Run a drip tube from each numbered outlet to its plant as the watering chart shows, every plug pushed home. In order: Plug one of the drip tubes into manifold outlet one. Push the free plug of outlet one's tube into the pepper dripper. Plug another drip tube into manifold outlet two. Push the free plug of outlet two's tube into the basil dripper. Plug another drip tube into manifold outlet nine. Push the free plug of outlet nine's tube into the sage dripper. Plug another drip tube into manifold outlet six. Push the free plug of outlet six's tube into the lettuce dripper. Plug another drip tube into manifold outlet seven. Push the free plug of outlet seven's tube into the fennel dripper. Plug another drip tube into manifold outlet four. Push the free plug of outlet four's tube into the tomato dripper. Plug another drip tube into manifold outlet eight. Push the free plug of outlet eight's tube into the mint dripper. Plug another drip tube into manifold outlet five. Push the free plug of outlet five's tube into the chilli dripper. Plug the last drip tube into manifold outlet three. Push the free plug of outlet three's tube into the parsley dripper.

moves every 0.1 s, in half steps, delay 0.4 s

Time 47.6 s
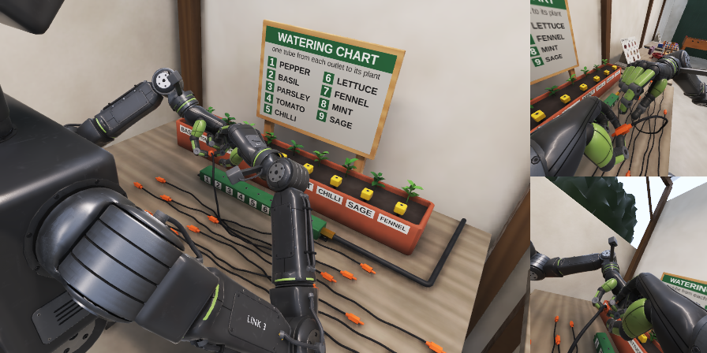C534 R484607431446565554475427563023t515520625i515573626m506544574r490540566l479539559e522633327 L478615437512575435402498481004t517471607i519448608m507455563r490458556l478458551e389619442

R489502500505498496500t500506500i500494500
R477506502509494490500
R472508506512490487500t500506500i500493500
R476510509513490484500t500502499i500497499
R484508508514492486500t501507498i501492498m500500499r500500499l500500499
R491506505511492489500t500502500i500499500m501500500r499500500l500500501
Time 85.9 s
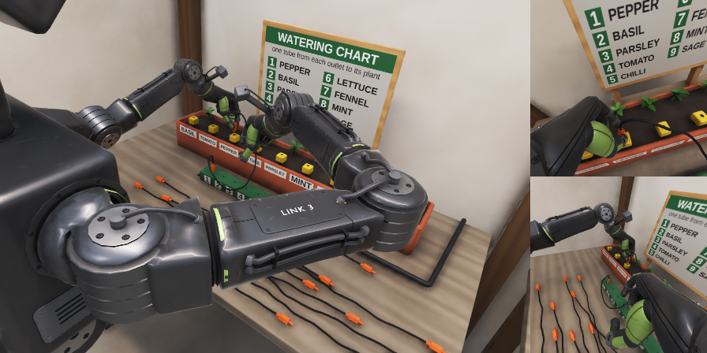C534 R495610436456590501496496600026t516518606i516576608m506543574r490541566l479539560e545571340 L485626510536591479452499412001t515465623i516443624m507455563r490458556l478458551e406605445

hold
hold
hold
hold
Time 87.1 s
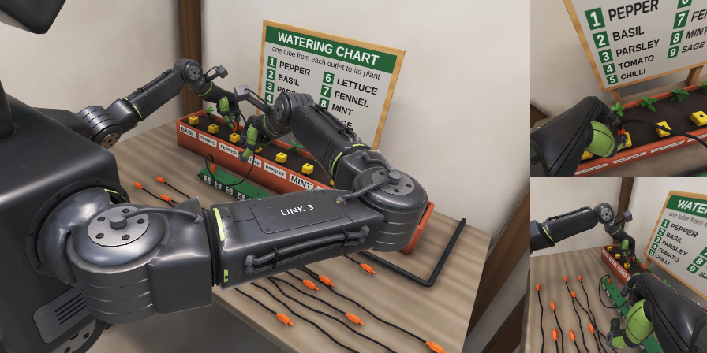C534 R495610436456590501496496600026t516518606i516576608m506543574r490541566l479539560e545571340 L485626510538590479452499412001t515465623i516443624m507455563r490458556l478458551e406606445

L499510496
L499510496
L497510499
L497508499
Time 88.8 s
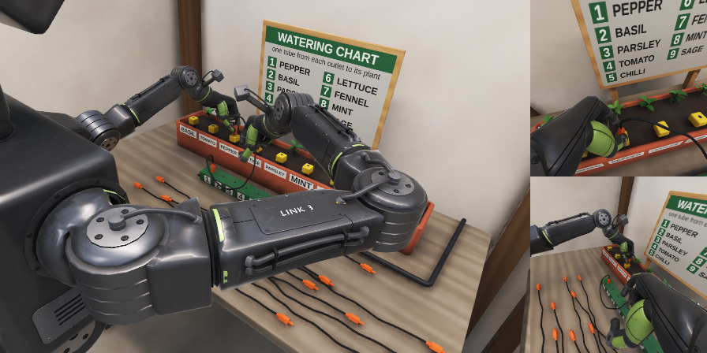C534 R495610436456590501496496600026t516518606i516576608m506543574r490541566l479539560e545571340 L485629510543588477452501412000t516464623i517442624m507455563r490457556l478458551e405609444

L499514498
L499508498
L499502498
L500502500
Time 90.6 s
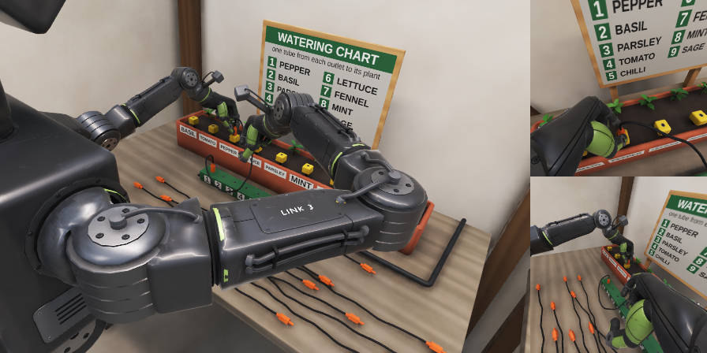C534 R495610436456590501496496600026t516518606i516576608m506543574r490541566l479539560e545571340 L485630510542588477452499412001t515465623i516443624m507455563r490457556l478458551e405609444

hold
L499494498
L499492498
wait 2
L499494498t502491497i501508497
L499496498t501500500i500500501
L499498498t500502500i500498500
Lt500504500i500496500
L494494500t500511500i499488500m500500502r500501502l500501501
L489486504t501513500i499487500m500501506r500500504l501503503
L478472509501500502500t500509500m499500507r500502506l500502505
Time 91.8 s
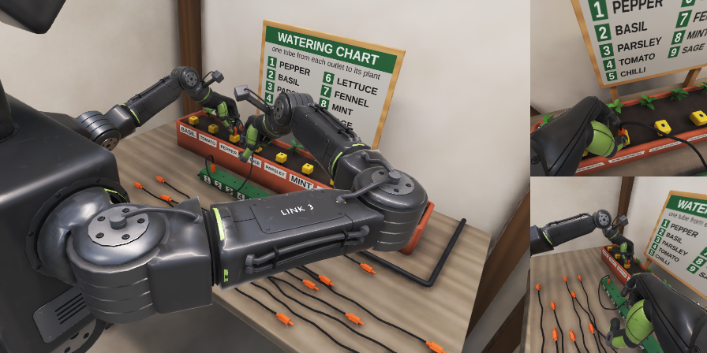C534 R495610436456590501496496600026t516518606i516576608m506543574r490541566l479539560e545571340 L485630510542588477452500412003t515467624i517441625m507455563r490457556l478458551e405608444

L468460512501500504500i499496500m499500506r500501503
L460446518505500509500m500500506r500503504l500500502
L455436522507500512500r500502503l501500502
L457428521508500516500m500500502
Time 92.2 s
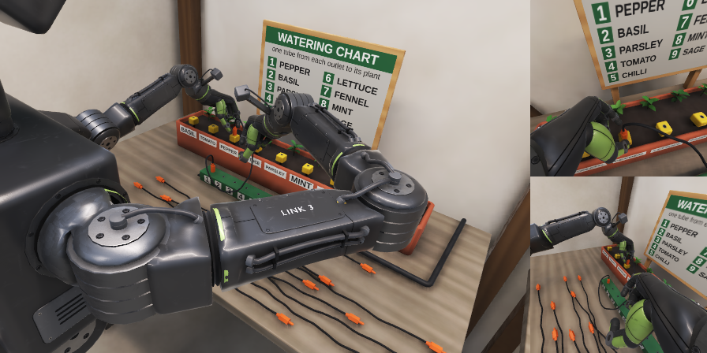C534 R495610436456590501496496600026t516518606i516576608m506543574r490541566l479539560e545571340 L483627511541588477452499412021t515479624i516429625m507456568r490458560l479461554e404607445

L459424520509500518500m500500502r500500502
L462418517509500518500l500500502
L465418516509500518500r500499501
L469428514508500516500r500499501l500500502
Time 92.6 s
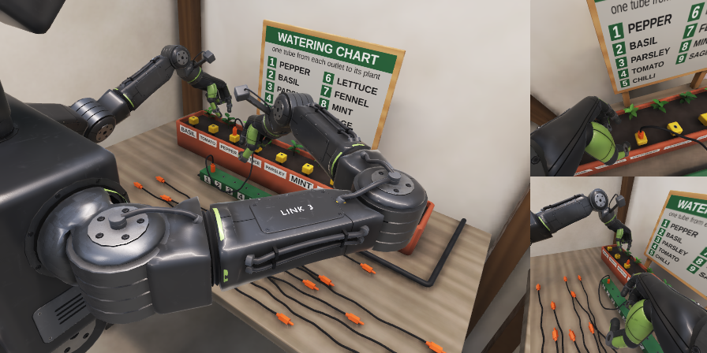C534 R495610436456590501496496600026t516518606i516576608m506543574r490541566l479539560e545571340 L474614516534592481452500412022t515479624i515428625m507456573r490461564l479461557e402599449

L474440510508500514500
L484462504505500509500
L492480501
L497492499501500502500
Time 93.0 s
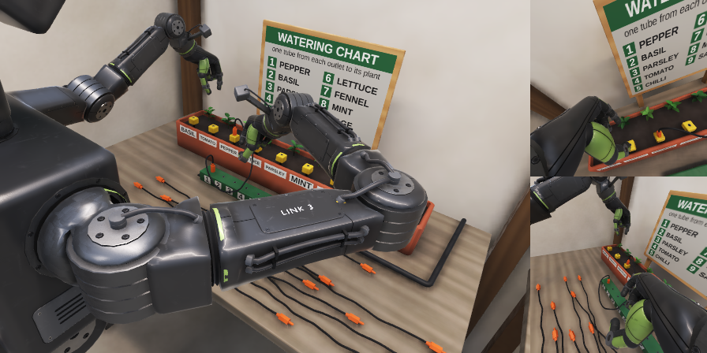C534 R495610436456590501496496600026t516518606i516576608m506543574r490541566l479539560e545571340 L466598521522597487452499412022t515479624i515428625m507456574r490460566l479461559e402586453

hold
hold
L499498496
Li500499501
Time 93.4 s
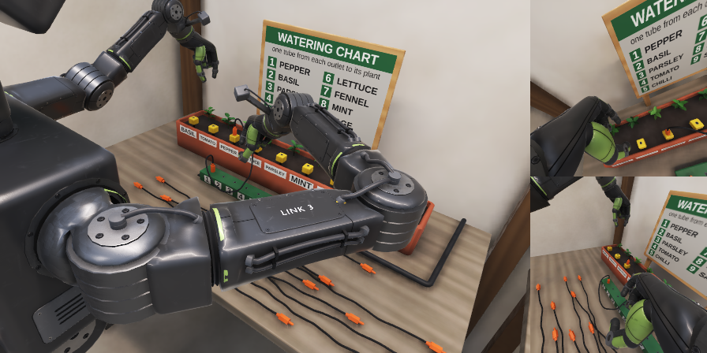C534 R495610436456590501496496600026t516518606i516576608m506543574r490541566l479539560e545571340 L463592522518598490452499412022t515479624i515428625m507456575r490460566l479461560e403582453

Lt500503501i499495501
Lt500513502i499484502
Lt500525501i500476500
Lt500528498i500473497
Lt500521497i501482497
hold
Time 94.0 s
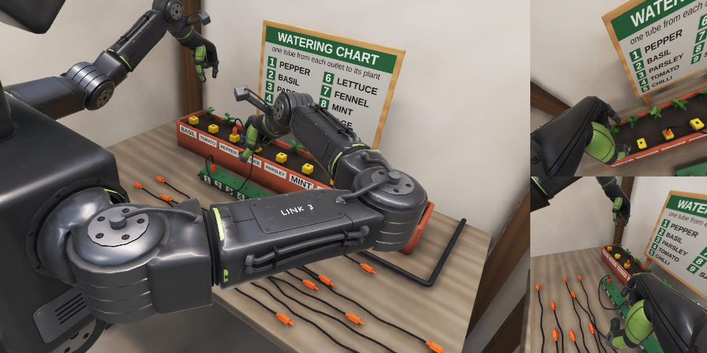C534 R495610436456590501496496600026t516518606i516576608m506543574r490541566l479539560e545571340 L464593522518598490452499412025t515481624i515425626m507456575r490460566l479461560e403582453

hold
hold
hold
hold
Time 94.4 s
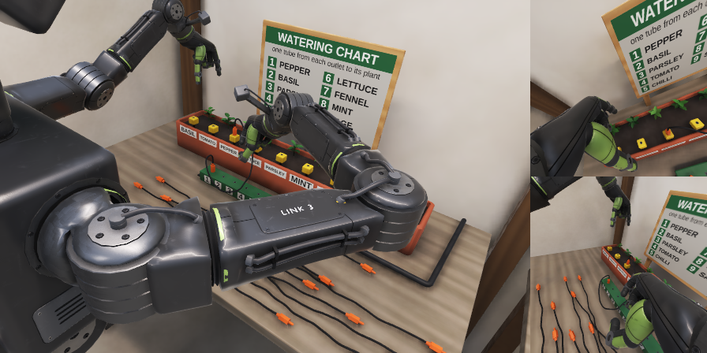C534 R495610436456590501496496600026t516518606i516576608m506543574r490541566l479539560e545571340 L464593522518598490452499412069t515510624i515395624m507456575r490460566l479461560e403582453

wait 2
Rt500499503i499502504
Rt501492512i498511513
Rt500482517i498522516
Rt497473513i500525511
Rt499478505i501515504
Rt500488500i502508499
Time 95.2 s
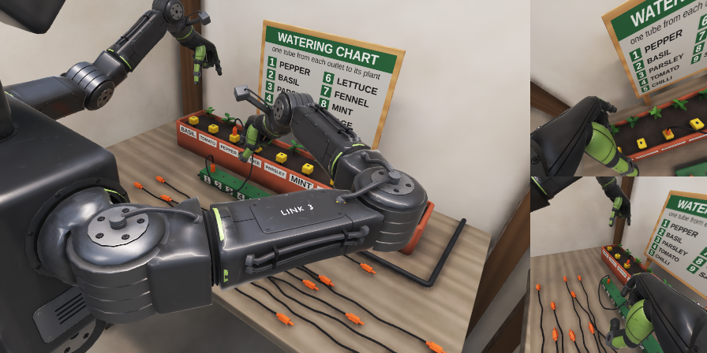C534 R495610436456590501496496600030t517516610i515579613m506543574r490541566l479539560e545571340 L464593522518598490452499412071t515512623i515396624m507456575r490460566l479461560e403582453

Rt500495499
Ri500502499
hold
hold
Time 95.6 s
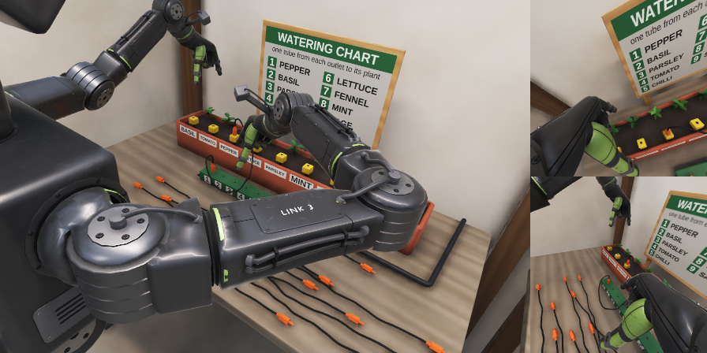C534 R495610436456590501496496600069t516490623i515603624m506543574r490541566l479539560e545571340 L464593522518598490452499412071t515512623i515396624m507456575r490460566l479461560e403582453

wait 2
R500496496509498501500t500510501i500483502 L490502474501500502500t501485501i500511501
R503492492520496501500t500511501i500481502 L481508445501500504500t501483499i500512501
R506490489528492500500t500514501 L471514421503498503500t500485498i500512500e450568498
R508488486534490500500t500512500i500488500 L467516404504496505500t500490492i500511490
R508490486537490501500t500513500i500488500 L464520396503498507500t500488484i500512484
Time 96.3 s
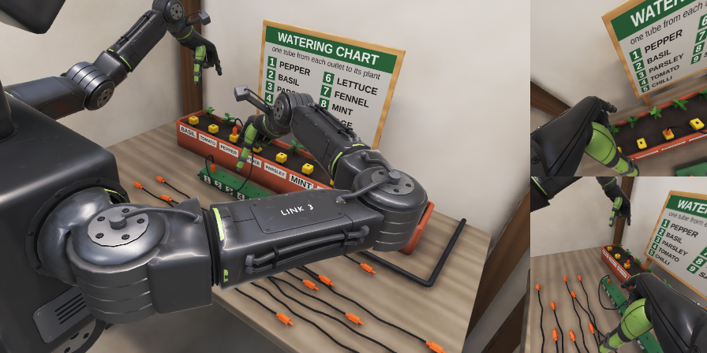C534 R495610436456590502496496600071t515488623i515605624m506543574r490541566l479539560e546572339 L463593521517598490452499412070t515512623i515396624m507456575r490460566l479461560e401584453

R508490486537488501500t500513500i500488500 L464524398500498506500i501511484
R510492487537488501500t500512500i500495500 L467534404500498506500t500494494i500503497
R508490488536488503500t500506500 L470546411501498508500t499496498i500503500m500500498r500500499l500500499
R508490488536488503500i500495499r500500499l500500499 L471562419501498508500t499500500i500500499m500500499r499500500l501500500e444536483
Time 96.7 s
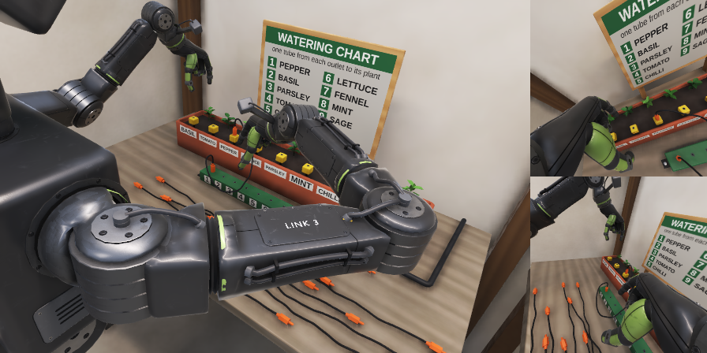C534 R496609435456588519489474596044t515504624i515584625m506543574r490541566l479539560e548578330 L457596504514599494454501411041t516492619i515415621m507456575r490460566l479461560e390599452

R506492489537488501500t500501500i500497500r500499500l501500500 L474574427500496506500t500496498i501506496m500500498r500500499l500500499e436534480
R506494489535490501500t500504500 L474580428502498506500t501492498i501508496m500500497r500500497l500500497
R507492491532492500500t500502500i500499500 L474580428503498507500t501499498i500501498m500500501r500500501l500500501
R506494493524492501500t501507499i501493499m500500499r500500498l500501499 L475580430503498507500r500500501l500500501
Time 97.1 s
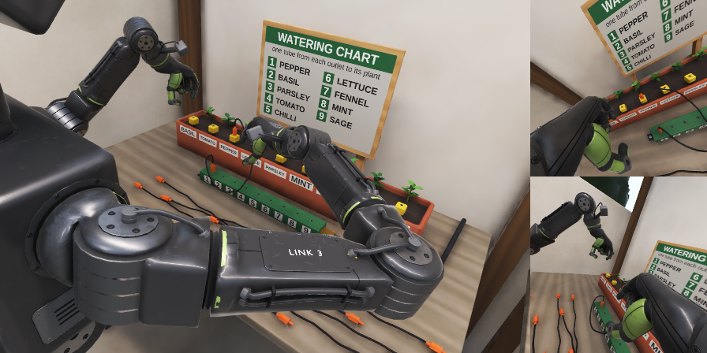C534 R498606433452579538481449584028t515517624i515576625m506543574r490541566l479539560e548589322 L450605484509599496456501410029t516483609i516422612m507456574r490460566l479461559e379610448

R502496495515494501500t500502500i500497500m500500501r500501500l500501500 L478582431502498506500
R499498498508498499500t500507499i500494499m500500499r500501498l500500499 L477582436500498506500
R499498498t499499501i499504501m500500501r500500501l500500501 L479580442500498506500
L485582456502498506500
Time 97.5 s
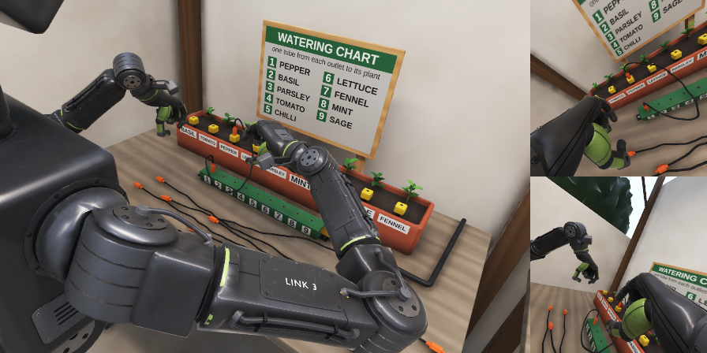C534 R500605432448568552476430567024t515519624i515572625m507543574r490540566l479539560e544603318 L445622469505600499458501409022t516479607i517427608m507456573r490460565l479461558e368619441

L490580474
Rt500499500i500502500 L495570487
L499554496
L497532499
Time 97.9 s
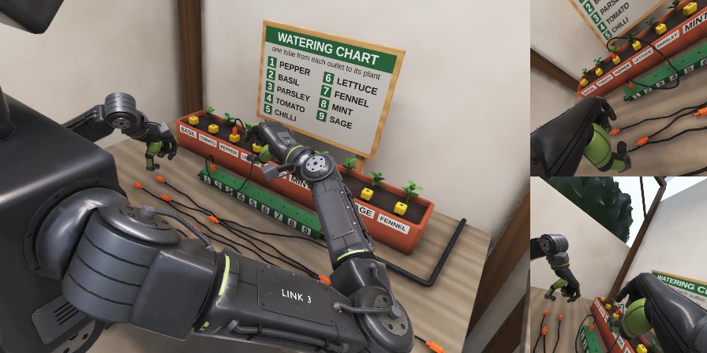C534 R500604431447565555475426563018t515523624i515569625m507543574r490540565l479539559e543605318 L440641456500600501459501409026t516482606i516424607m507456574r490460566l478461559e360627432

L497514499
hold
hold
hold
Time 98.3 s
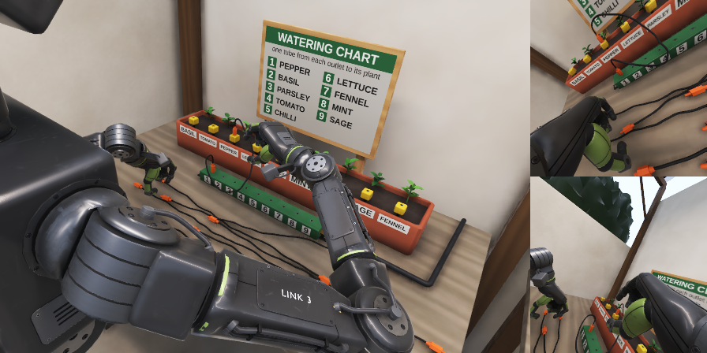C534 R500604431447565555475427563022t515521625i515573626m507543574r490540566l479539560e543605318 L439655454499600501459501409026t516482606i516424607m507456574r490460566l478461559e356630427

hold
R497498499
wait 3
R497496499
Re488526507
Re476548509
Re472554511
Re469552514 Le500496504
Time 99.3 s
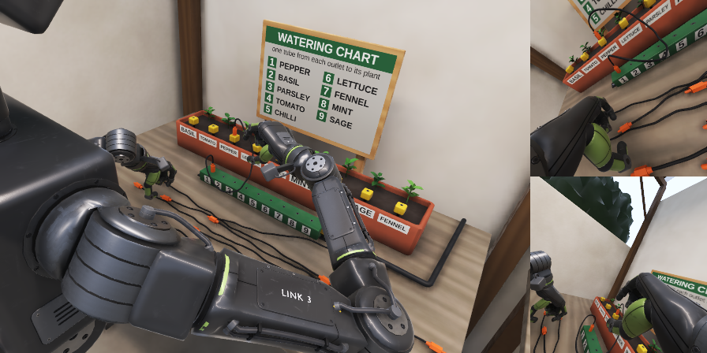C534 R500604431447565555475427563022t515521625i515573626m507543574r490540566l479539560e543605318 L439656454499600501459501409026t516482606i516424607m507456574r490460566l478461559e356630427

Re464554518
R499498498e459554520
Re456552524
Re451550530
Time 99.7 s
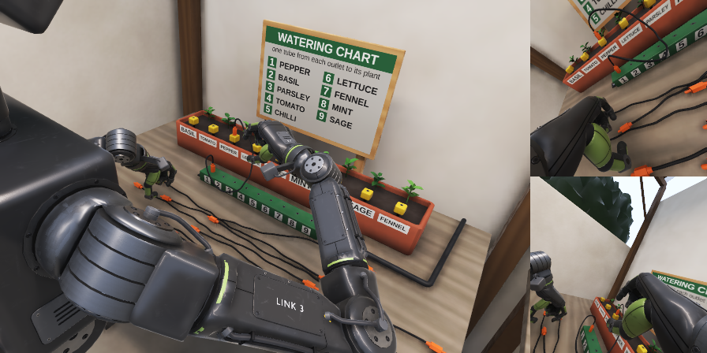C534 R500604431447565555475427563022t515521625i515573626m507543574r490540566l479539560e538616321 L439656454499600501459501409026t516482606i516424607m507456574r490460566l478461559e356630427

Re460538524
hold
hold
hold
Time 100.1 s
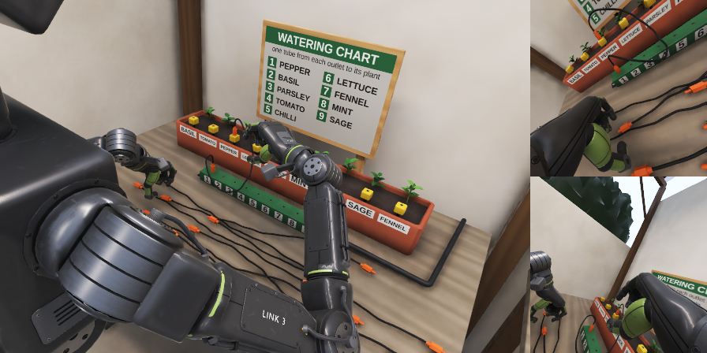C534 R500604431447565555475427563022t515521625i515573626m507543574r490540566l479539560e528627326 L439656454499600501459501409026t516482606i516424607m507456574r490460566l478461559e356630427

L500510506t501496500i501505500
L499520513
R499498498 L498528518500502500500
L499534520t500498500i500505500
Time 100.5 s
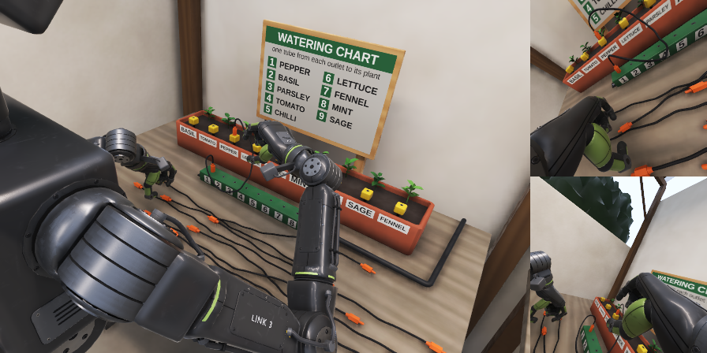C534 R500604432447565555475427563022t515521625i515573626m507543574r490540566l479539560e526629327 L439656454499600501459501409026t516482606i516424607m507456574r490460566l478461559e356630427

L499534513500502500500i500505500
L498528505t499500500
L498520501502502499500t500504500i501505500
L500512500t500504500i501505500
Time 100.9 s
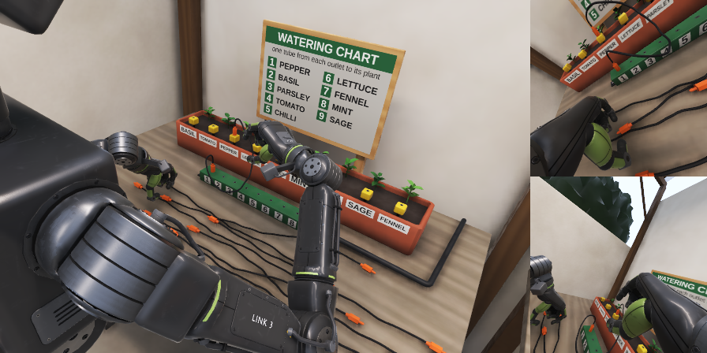C534 R500604432447565555475427563022t515521625i515573626m507543574r490540566l479539560e526629327 L439661457499600501459500409020t517478606i517429607m507456574r490460566l478461559e355630426

L499506498
Li500504500
Li500504501
Li500504501
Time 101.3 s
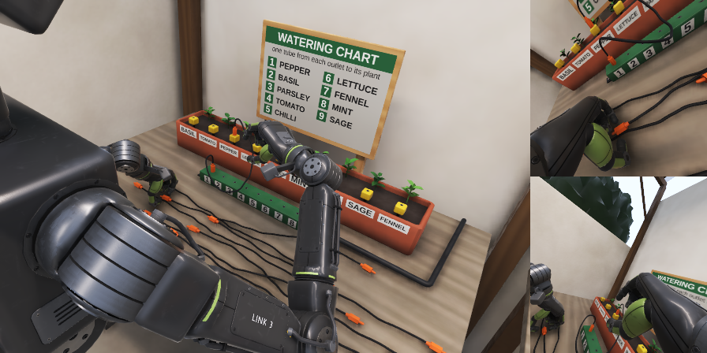C534 R500604431447565555475427563022t515521625i515573626m507543574r490540566l479539560e526629327 L439667459499600501457501410018t516479606i518435607m507456574r490460566l478461559e354631425

Li501504501
L499502496i501505500
hold
Li500505500
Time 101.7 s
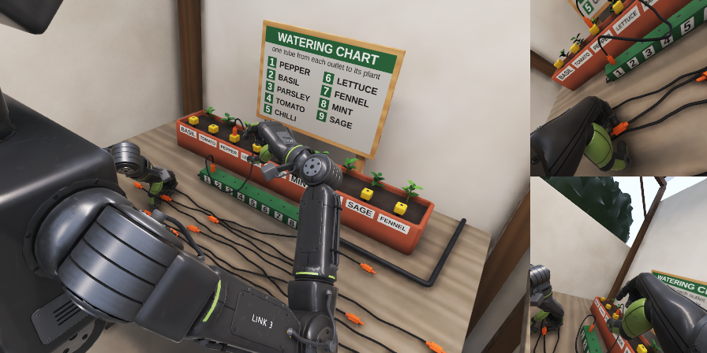C534 R500604431447565555475427563022t515521625i515573626m507543574r490540566l479539560e526629327 L439667459500600502457501410017t516481606i518440607m507456574r490460566l478461559e354631425

hold
Li500504500
Lt500497500i500501500
Lt501493499i501503498m500500497r500500497l501500498
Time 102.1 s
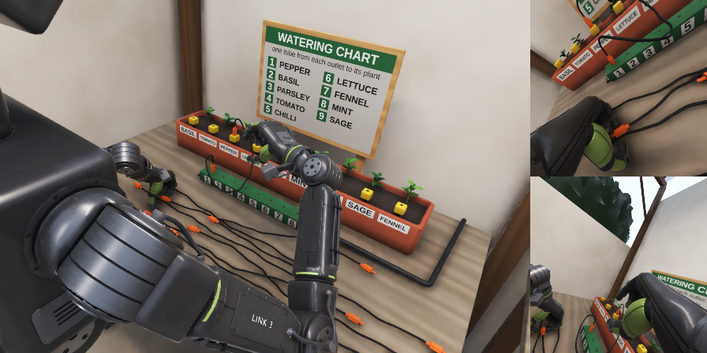C534 R500604431447565555475427563022t515521625i515573626m507543574r490540566l479539560e526629327 L439667459500600502457501410015t516481606i519444607m507456574r490460566l478461559e354631425

Lt500491498i501505496
Lt500492498i501506497m500500497r500500497l501499497
Lt501494499i501506498m500500497r500500497l501500497
Lt501495499i501506498m500500497r500500497
